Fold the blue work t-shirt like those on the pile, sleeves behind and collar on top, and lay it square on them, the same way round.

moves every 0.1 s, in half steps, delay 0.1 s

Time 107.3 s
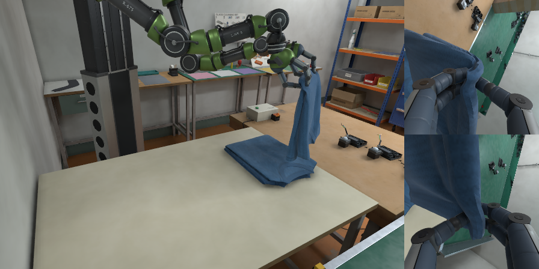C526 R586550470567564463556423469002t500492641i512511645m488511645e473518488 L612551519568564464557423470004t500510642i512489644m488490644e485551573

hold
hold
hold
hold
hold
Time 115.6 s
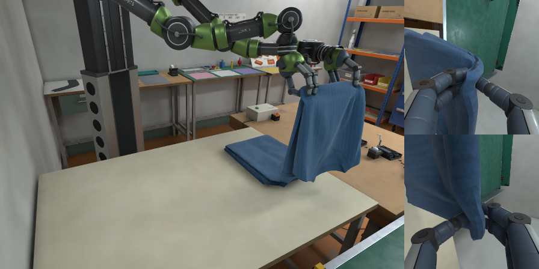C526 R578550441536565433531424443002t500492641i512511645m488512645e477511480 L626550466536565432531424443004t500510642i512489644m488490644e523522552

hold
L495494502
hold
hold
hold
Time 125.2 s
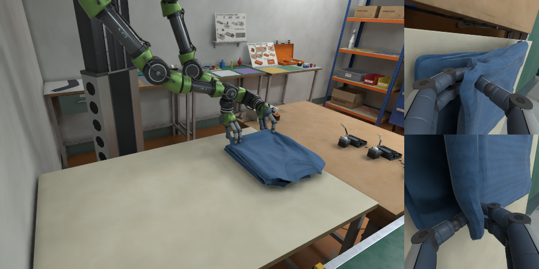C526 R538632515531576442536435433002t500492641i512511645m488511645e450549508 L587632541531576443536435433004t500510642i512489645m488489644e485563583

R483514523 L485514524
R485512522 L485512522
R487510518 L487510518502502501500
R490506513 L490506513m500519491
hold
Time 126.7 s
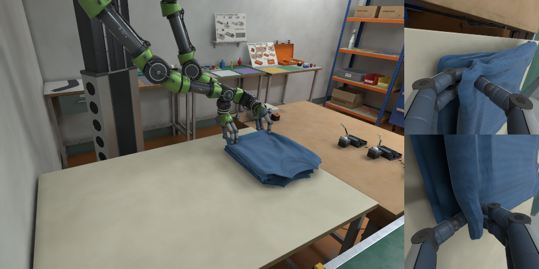C526 R535635520530577443537436433004t500491642i512512645m488512645e450549511 L584635546530577444536436432005t500510642i512488645m488488645e484563585

R495494502504500502500t500484504i500512502m500512502 Lt500516504i500488502m500487502
R495494502t500487503i500509501m500509501 L496492505502500501500t500511502m500490501
R495496502t500483502i500508500m500508500 Lt500509501i500486501m500486501
R496496503502500501500i500502500m500502500 L495496502t500502499
R496498503t500481501i500504500m500505500 L495496502502500501500t500504500i500487500m500487500
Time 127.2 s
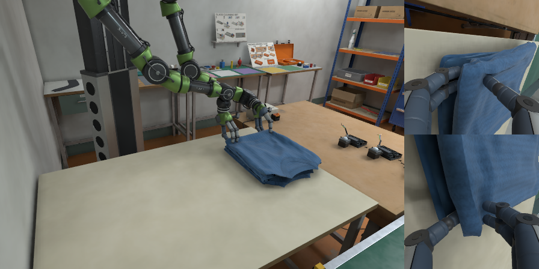C526 R535634521530578445537437432029t500478645i512525647m488524647e449549510 L583634547530578445537437432033t500527646i512476647m488476646e482564585

R495498502502500501500t500483501m500503500 L494498504i500488500m500488500
R494498504t500480501i500505500m500506500 L496498505502500501500t500505500i500487500m500487500
R494500504502500501500t500482501 L496498505502500501500t500505500i500488500m500488500
R494500504t500480500i500506500m500505500 L494498504t500505500i500487500m500487500
R494500504502500501500t500480500m500504500 L494498504502500501500t500505500i500487500m500487500
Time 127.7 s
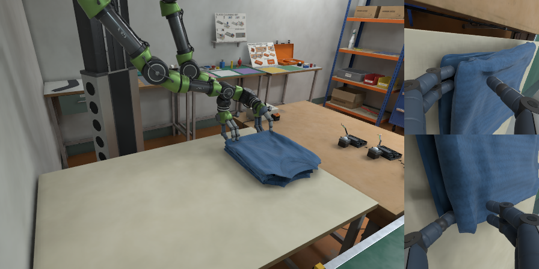C526 R535633522529579446537438431044t500469645i512530647m488530647e449550510 L583633548530579446537438431049t500532646i512466646m488466646e482564585

R492502503502500501500t500479500i500506500m500505500 L494498504502500501500t500505500i500488500m500488500
R492502503t500479500m500505500 L494500504504500502500t500506500i500487500m500487500
R496496503502500501500t500498501i500505500m500505500 L494500504
R496494503t500507501i500506500m500506500 L495498502t500505499m500489500
R496494503502500501500t500510501 L496494503t500503500i500504501m500498501
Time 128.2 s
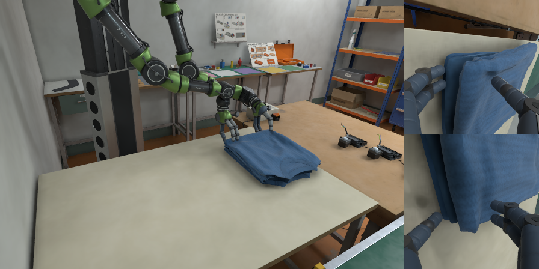C526 R534633523529580447538439430071t500449645i512537647m488537647e448550510 L582633549529580447538440430070t500539646i512452646m488453646e480564585

R495494502502500501500t500505500i500506500m500506500 L496492503502500501500t500505500i500504501m500503501
R495494502 L496492505i500505501m500506501
R494494504502500501500t500497500i500506500m500506500 L494494504t500505500i500499500m500502500
R496494505i500504500 L494494504502500501500i500499500m500501500
R496492505502500501500t500496500i500504500m500504500 L495494502t500504500i500497500m500498500
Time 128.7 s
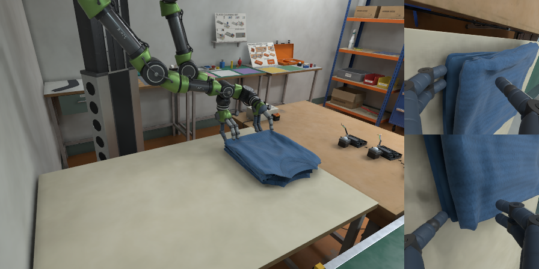C526 R533632524528580448538441429072t500454646i512544647m488544647e447550510 L582632550528581448538441429073t500545646i512455647m488454646e479564585

R496486503502500501500 L496486505502500501500
R494478504504500502500t500497500i500503500m500503500 L496478505502500501500t500503500i500497500m500497500
R494470504 L495468506504500502500
R494464504504500502500t500496500i500504500m500504500 L494462504t500504500i500496500m500496500
R494458504504500502500t500497500 L494458504504500502500m500497500
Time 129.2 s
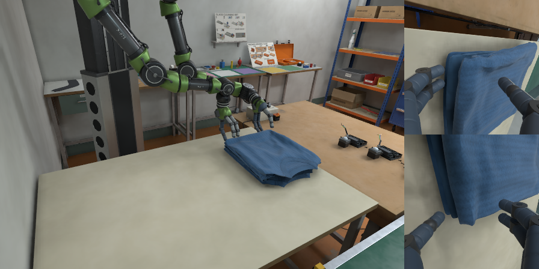C526 R533628525527582449539442428080t500450646i512548647m488548647e446551510 L581628551527582449539442428080t500549646i512452647m488452647e478565585

R496454503504500502500t500496500i500505500m500505500 L495454502504500502500t500504500i500496500m500496500
R497450501505500503500t500497500 L497450501505500503500t500504500i500496500m500497500
R499448497t500496500i500505500m500505500 L499446497505500503500t500504500i500496500m500496500
R502444492505500503500t500496500 L502444492505500503500t500504500i500496500m500496500
R503442488505502503500t500495500i500505500m500505500 L503442488505500503500t500504500i500496500m500495500
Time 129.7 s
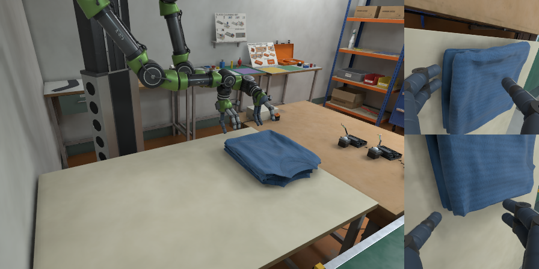C526 R533619525526584452540445426091t500445646i512554647m488554647e445553508 L581619551526584452540445426091t500555646i512446647m488447647e475565585

R505442485505502503500t500496500 L505440485505500503500t500504500i500496500m500496500
R507442481505500503500t500495500i500505500m500505500 L507440481505500503500t500504500i500495500m500496500
R507442481505500504500 L507440481505500503500t500505500i500495500m500496500
R506442483t500495500i500505500m500505500 L508442482t500505500i500495500m500495500
R507446485504500502500m500504499 L508446484504500502500i500496500
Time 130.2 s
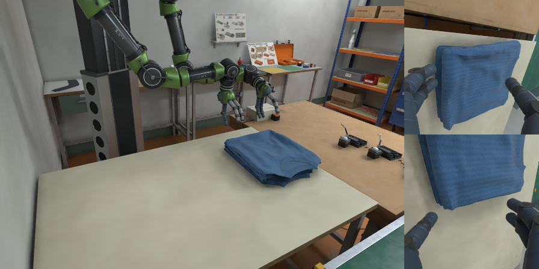C526 R534607522524586455541449424104t500439646i512560647m488560647e445553506 L583607548524586456541449424104t500561646i512440647m488441647e475565584

R505450485504500502500t500496499i500504499m500504499 L506448487504500502500t500504500i500496500m500495500
R504454486505500503500 L503452488505500503500m500497500
R503456488t500497500i500503500m500503500 L501456487t500503500i500497500m500497500
R502462490504500502500 L501462489504502502500
R502468490 L502468490
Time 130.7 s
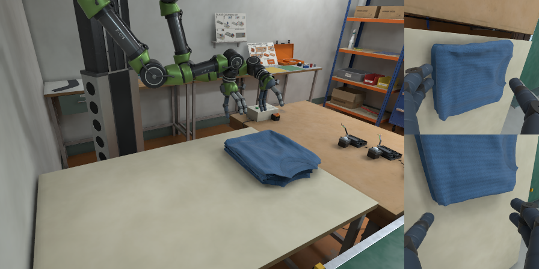C526 R536596519523588458542452423115t500433645i512566647m488566647e448551505 L584596545523588458542452423115t500567646i512434647m488435647e478565583

R501478494 L501478494502500501500
L499488497
hold
hold
hold
R497500492t500508500i500493500m500492500 L503498493t500492500i500508500m500508500
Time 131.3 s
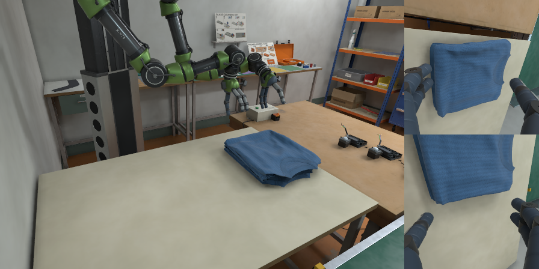C526 R536594518523588459542453422116t500433646i512566647m488566647e449551505 L585594544522588459542453422116t500567646i512434647m488434647e479565583

R500500485502500501500t500512500i500489500m500488500 L510498487503500499500t500489500i500511500m500511500
R500500476t500511500i500489500m500488500 L516498481t500489500i500511500m500511500
R502500472t500511500i500489500m500489500 L519498478504500497500t500490500i500511500m500511500
R501500470t500511500i500489500m500488500 L522496477504500497500t500489500i500511500m500511500
R502498468t500511500i500489500m500488500 L524496476504500497500t500489500i500511500m500511500
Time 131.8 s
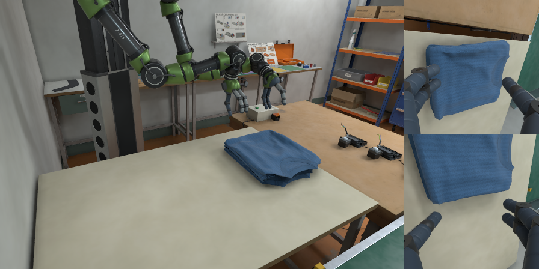C526 R537594514522589459542454422084t500449646i512551647m488550647e449551503 L588594541523589461541454421085t500552646i512449647m488450647e482564582

R503498466t500511500i500489500m500488500 L525496474505500498500t500490500i500511500m500512500
R503498464502500501500t500511500i500489500m500488500 L529496471t500489500i500512500m500512500
R502500461t500511500i500488500m500488500 L530496470506498496500t500489500i500512500m500512500
R503500460t500512500i500488500m500488500 L531498466t500488500i500512500m500512500
R505500456t500512500i500488500m500488500 L533498467506498496500t500488500i500512500m500512500
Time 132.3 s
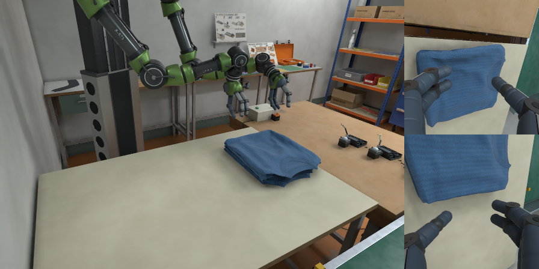C526 R538594508522589460542455422054t500464646i512536647m488534647e449551500 L594594536524590463541456420055t500537646i512464647m488465647e487562580

R505500456502500501500t500513500i500487500m500488500 L534496465506500496500t500487500i500513500m500512500
R504500453t500513500i500487500m500488500 L537496464506500496500t500487500i500513500m500513500
R505500452t500513500i500487500m500488500 L537496462506500496500t500486500i500513500m500513500
R505500452t500512500i500487500m500488500 L538496460506500496500t500488500i500512500m500512500
R506500450t500509497i500493498m500493498 L540496461507498494500t500491497i500507498m500507498
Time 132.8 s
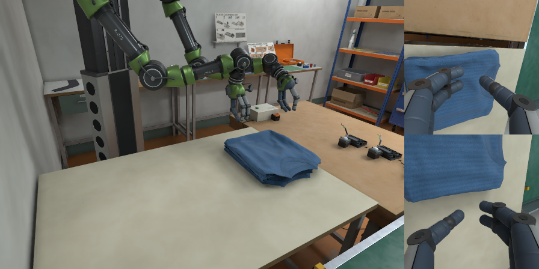C526 R540595497521590461542456421014t500484646i512516647m488515647e450551496 L603594528527591468540459418015t500516646i512484647m488485647e496558576

R506498450502500501500t500504499i500496499m500497499 L538496460507498494500t500496499i500504499m500504499
R504498449t500508497i500494498m500494498 L540496461507498494500t500492497i500506498m500506498
R506498450t500514494i500488496m500489496 L538496460506500496500t500486494i500511496m500511496
R504500449502500501500t500501500i500499500m500499500 L540496461506500496500t500499500i500501500m500501500
R506500450t500504499i500496499m500496499 L540496461506500496500t500496499i500504499m500504499
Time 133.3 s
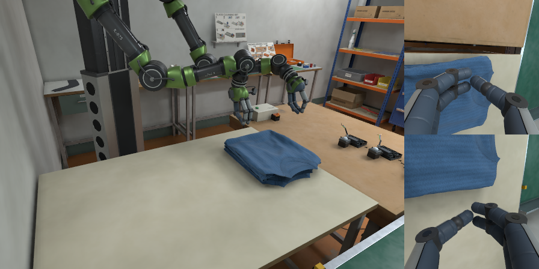C526 R541595487521590462543457421000t500496642i512506644m488506644e451550492 L612594520529592472540462417000t500504642i512494644m488494644e504554571

R504502449t500492504i500505503m500505503 L540496461506500496500t500508504i500496503m500495503
R506500450i500503502 L538496460506500496500i500497502
R506500450502500501500m500504502 L537496462507498494500m500496502
R505498452 L536496461507498494500
R504500453i500501500 L537496464506498496500
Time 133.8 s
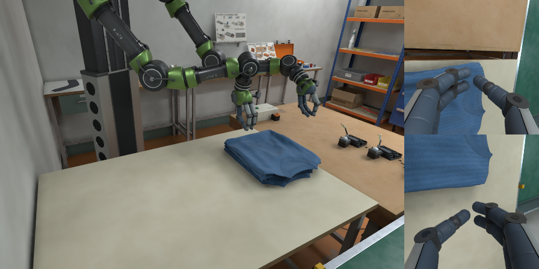C526 R543595477520591463543458420004t500489645i512510647m488510647e453549488 L620593513532592476539465415004t500511645i512490647m488490647e511548567

R503500455 L534496465506500496500
R504500458 L533496467506500496500
R503500460502500501500 L530496468506500496500
R503498460 L530496470
R504498462 L527496471504500497500
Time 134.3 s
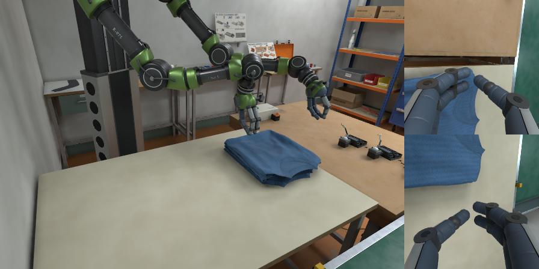C526 R544596468520591464543459420005t500489646i512510647m488511647e455547484 L628593505534592481539468414005t500512646i512490647m488490647e521539560

R503498464 L526496472504500497500
R502500468 L524496476506498496500
R500498471 L522496477
R501498474 L518496480504500497500
R500498476502500501500 L515494483504500497500
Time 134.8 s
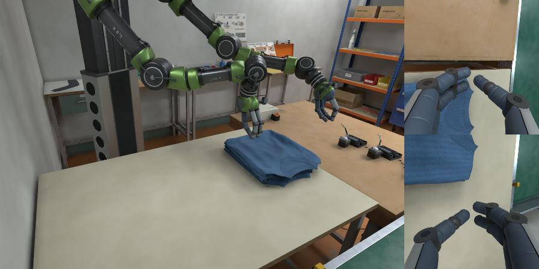C526 R545596462520591464543459420005t500489646i512510647m488511647e456546481 L634594500536592484539470413005t500512646i512490647m488490647e527531556

L508496488
R498498490
hold
hold
L493494501
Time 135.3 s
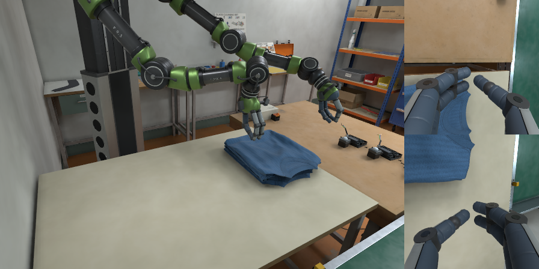C526 R546596459519592465544460419005t500489646i512510647m488511647e457545480 L636593498536592485539470413005t500512646i512490647m488490647e531524554

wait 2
R497502501 L493498501
R497510501e504506500 L493506501e505502498
R497522501e504520500 L493520501e505514498
R496536500e505536498 L493534501e505530498
R496550498e505544498 L496546500e508534497
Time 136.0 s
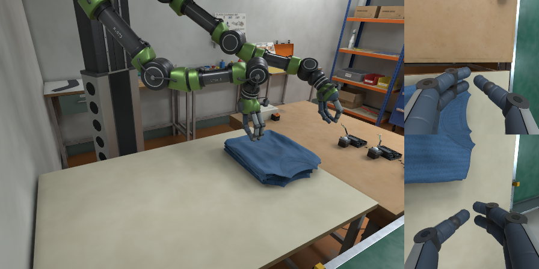C526 R546598459519592465544460419005t500489646i512510647m488511647e457548480 L636596498536592485539470413005t500512646i512490647m488490647e531527554

R496562498e504550500 L496558500e513532495
R498562499e504550500 L496560500e513532495
R498558499e504550500 L494556499e509538495
R497552501e504550500 L493550501e505544498
R496548500e504550500 L493546501e503546499
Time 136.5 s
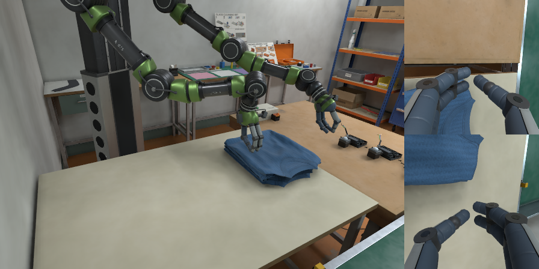C526 R546610459519592465544460419005t500489646i512510647m488511647e457559480 L636608498536592485539470413005t500512646i512490647m488490647e532536553

R496550500e504550500 L493548501e505546498
R496552498e505550498 L493550501e505546498
R498550499e505550498 L493548501e503548499
R498550499e505548498 L493548501e503546499
R498548499e504548500 L493544501e503546499
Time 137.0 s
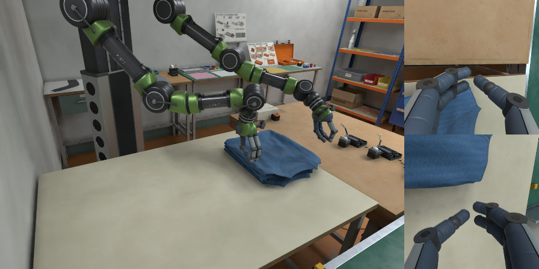C526 R546620459519592465544460419005t500489646i512510647m488511647e457568480 L636618498536592485539470413005t500512646i512490647m488490647e532545553

R497548501e504548500 L493546501e505544498
R496550500e504548500 L495548502e505542498
R496550500e504550500 L495546502e505546498
R496552498e504550500 L495548502e505546498
R498552499e505550498 L494548499e504548497
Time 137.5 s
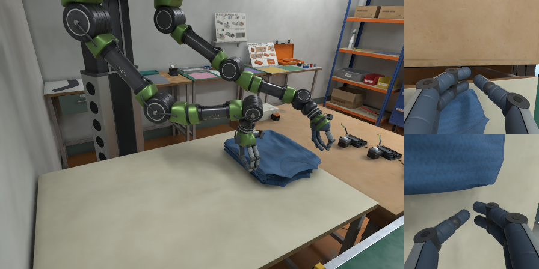C526 R545632459519592465544460419005t500489646i512510647m488511647e457581480 L636630498536592485539470413005t500512646i512490647m488490647e532558553

R498550499e505550498 L493548501e503550499
R498542499e505550498 L494540499e498556499
R497530501e505542498 L493528501e497552501
R497516501e504526500 L495514502e498532499
hold
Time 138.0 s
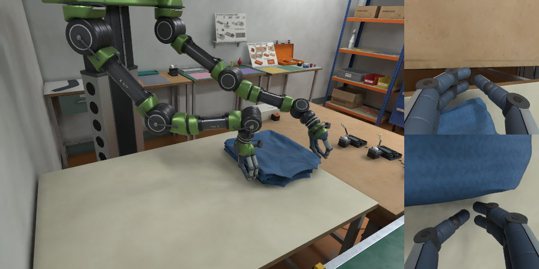C526 R546641459519592465544460419005t500489646i512510647m488511647e457591480 L636639498536592485539470413005t500512646i512490647m488490647e531570554

hold
hold
hold
R500500500 L490496498
R502498501 L488494497
R505496504 L483494494
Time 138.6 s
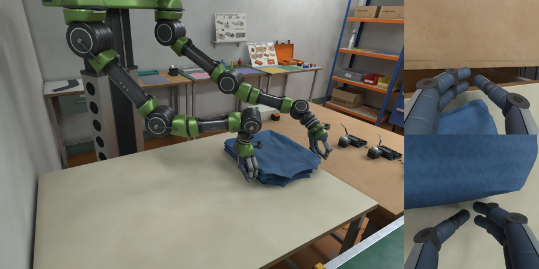C526 R546642459519592465544460419005t500489646i512510647m488511647e457591480 L636639498536592485539470413005t500512646i512490647m488490647e531571554

R506496505 L483492494
R510496507 L479492493
R510494507 L479492493
R512494508 L477494492
R512494508 L478490490
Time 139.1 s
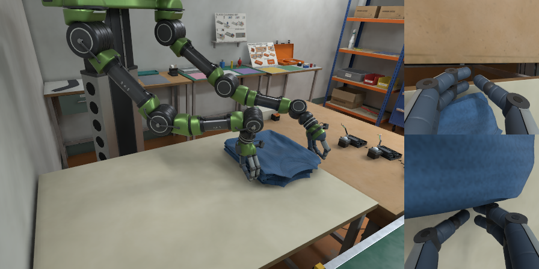C526 R548641460519592465544460419005t500489646i512510647m488511647e460589480 L633639497536592485539470413005t500512646i512490647m488490647e526576554

R514494509 L476492489
R512492508 L477490487
R512492508 L478492490
R512492508 L480492491
R510494507 L480492491
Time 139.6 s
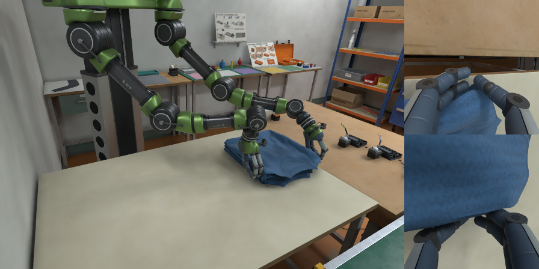C526 R551640462519592465544460419005t500489646i512510647m488511647e463587481 L629637494536592485539470413005t500512646i512490647m488490647e523581554

R510496507 L480494491
R508494506 L482494492
R506496505 L485494493
R503496504
hold
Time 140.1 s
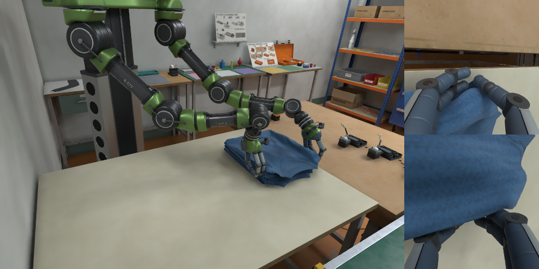C526 R553639463519592465544460419005t500489646i512510647m488511647e464585481 L626636493537592485538470413005t500512646i512490647m488489647e520583554

L493500497m500501499
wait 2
R496498500 L498500499
R493498497 L501502503
R487500494 L508502506
R484500492 L514502509
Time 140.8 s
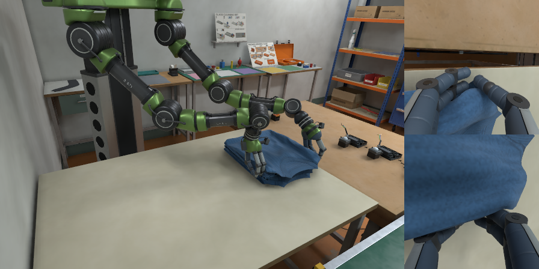C526 R553639463519592465544460419005t500489646i512511647m488511647e464586481 L627636493536592485538470413005t500512646i512490647m488490646e521582554

R480502491 L519500511
R479500488 L520498514
R477500487 L519498516
R476500489 L521498516
R476500489 L520498514
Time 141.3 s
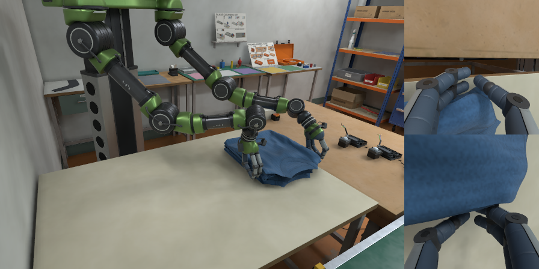C526 R549640461519592465544460419005t500489646i512511647m488511647e460589480 L631637496536592485539470413005t500512646i512490647m488490646e525578554

R478500490 L518498513
R482500492 L515498509
R485498493 L511500510
R489498495 L506498505
hold
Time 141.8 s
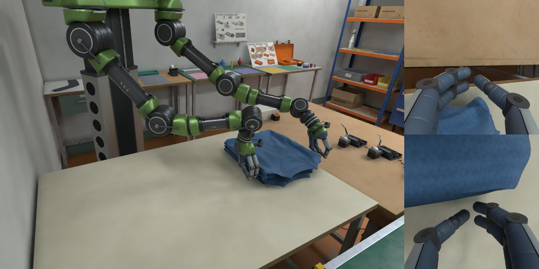C526 R546640459519592465544460419005t500489646i512511647m488511647e458591480 L635638498536592485539470413005t500512646i512490647m488490646e530572554

hold
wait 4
L493494501
hold
hold
hold
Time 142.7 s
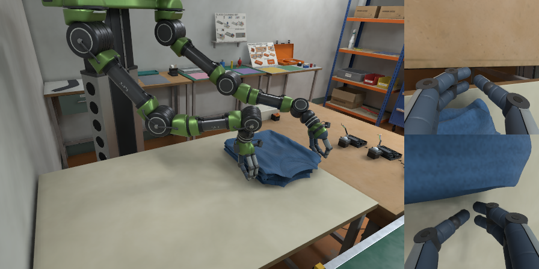C526 R546640459519592465544460419005t500489646i512511647m488511647e457591480 L635637498536592485539470413005t500512646i512490647m488490646e529573554

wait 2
R498494499e504490500 L496490500e505484498
R498482499e504480500 L496480500e505474498
R498468499e504466500 L496466500e505460498
R496454500e503454499 L496452500e505450498
R496442500e504446500 L495438502e503446499
